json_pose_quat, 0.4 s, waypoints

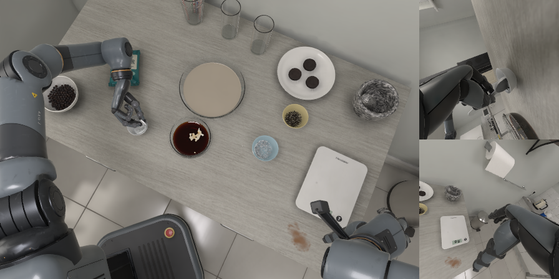R 618 3 406, 0 0 -100, 100 0 0, 96, tips 17 -13 122, 29 106 123, 6 107 125, -18 107 121. L 239 471 75, 43 -80 -42, 90 42 11, 0, tips 17 -40 124, 24 -55 125, 6 -53 123, -14 -43 57. Camera 364 108 1053, 6 23 -97, 95 -32 -1
{"right": {"position": [0.618, 0.003, 0.406], "rotation": [0.000, 0.707, 0.707, 0.000], "gripper": 0.096, "thumb": [0.017, -0.013, 0.122], "index": [0.029, 0.106, 0.123], "middle": [0.006, 0.107, 0.125], "ring": [-0.018, 0.107, 0.121]}, "left": {"position": [0.239, 0.471, 0.075], "rotation": [0.477, 0.475, 0.697, -0.249], "gripper": 0.000, "thumb": [0.017, -0.040, 0.124], "index": [0.024, -0.055, 0.125], "middle": [0.006, -0.053, 0.123], "ring": [-0.014, -0.043, 0.057]}}

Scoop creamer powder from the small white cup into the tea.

{"left": {"position": [0.247, 0.475, 0.079], "rotation": [0.491, 0.491, 0.684, -0.222], "thumb": [0.019, -0.052, 0.119], "index": [0.024, -0.049, 0.122], "middle": [0.006, -0.047, 0.120], "ring": [-0.013, -0.042, 0.057]}}
